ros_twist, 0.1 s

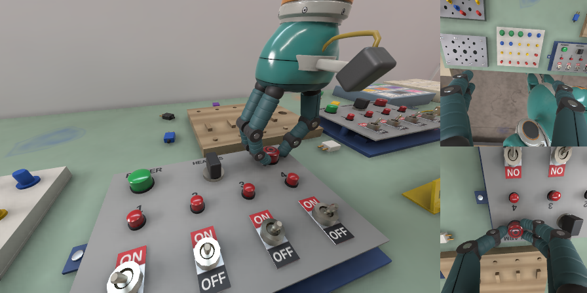R 351 -160 52, 2 4 -100, 0 100 4, 21, tips 0 -19 145, 12 19 146, -12 20 147. L 306 315 391, 0 0 -100, 0 -100 0, 126, tips 0 75 145, 12 -74 147, -12 -74 147. Base. Head -18 33. Camera 192 -27 182, 80 -26 -55, -30 -95 0

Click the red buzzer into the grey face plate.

right_twist: {linear: {x: 0.000, y: 0.000, z: 0.000}, angular: {x: 0.00, y: 0.00, z: 0.00}}
right_gripper: {position: 0.025}
right_thumb: {thumb_x: 0.000, thumb_y: -0.012, thumb_z: 0.000}
right_index: {index_x: 0.000, index_y: 0.000, index_z: 0.000}
right_middle: {middle_x: 0.000, middle_y: 0.000, middle_z: 0.000}
left_twist: {linear: {x: 0.000, y: 0.000, z: 0.000}, angular: {x: 0.00, y: 0.00, z: 0.00}}
left_gripper: {position: 0.126}
left_thumb: {thumb_x: 0.000, thumb_y: 0.000, thumb_z: 0.000}
left_index: {index_x: 0.000, index_y: 0.000, index_z: 0.000}
left_middle: {middle_x: 0.000, middle_y: 0.000, middle_z: 0.000}
cmd_vel: {linear: {x: 0.000, y: 0.000}, angular: {z: 0.00}}
head: {pan: 0.00, tilt: 0.00}
